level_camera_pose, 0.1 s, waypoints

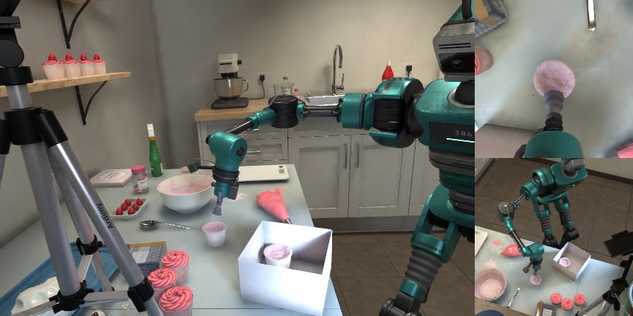R -80 392 773, -27 96 -6, 11 9 99, 40. Camera 477, -2 30 95, 100 7 0
R480598443473596494511509599040

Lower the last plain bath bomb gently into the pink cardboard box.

R477606443497600499512501599000
